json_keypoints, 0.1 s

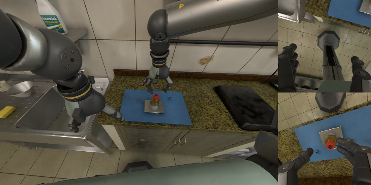R 473 -151 245, -9 -13 -99, 36 92 -15, 57, tips 0 -37 144, 23 36 146, 0 38 146, -23 97 134. L 291 115 302, 0 0 -100, 0 -100 0, 126, tips 0 76 145, 23 -74 147, 0 -74 147, -23 -74 147. Base. Camera 133 -7 608, 67 -7 -74, -10 -99 0
{"right": {"points": [483.7, -135.6, 363.9, 458.7, -186.2, 251.2, 486.3, -115.3, 239.6], "thumb": [0.0, -36.9, 144.3], "index": [23.0, 35.9, 146.2], "middle": [0.0, 37.8, 146.4], "ring": [-23.0, 96.8, 133.9]}, "left": {"points": [291.5, 115.2, 422.2, 291.3, 42.2, 302.2, 291.2, 188.3, 302.3], "thumb": [0.0, 75.8, 144.9], "index": [23.0, -74.1, 146.5], "middle": [0.0, -74.1, 146.5], "ring": [-23.0, -74.1, 146.5]}, "base": [0.0, 0.0, 0.000]}

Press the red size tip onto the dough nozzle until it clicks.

{"right": {"points": [464.2, -131.7, 384.4, 437.4, -184.4, 272.2, 467.3, -109.4, 259.7], "thumb": [0.0, -39.6, 144.3], "index": [23.0, 37.7, 146.2], "middle": [0.0, 39.3, 146.3], "ring": [-23.0, 102.0, 129.7]}, "left": {"points": [292.1, 115.1, 422.3, 291.8, 42.0, 302.4, 291.7, 188.1, 302.3]}}
